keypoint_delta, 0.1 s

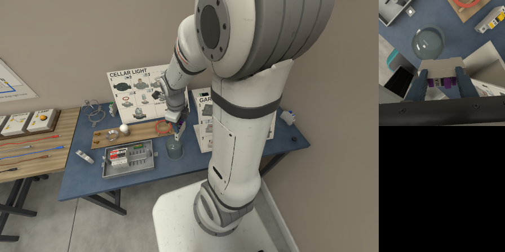R -44 545 416, 4 100 1, 38 -3 92, 44. Base. Head -19 53. Camera 758, 0 80 60, 100 0 0

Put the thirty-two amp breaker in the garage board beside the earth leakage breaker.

R469496493483499519507500478
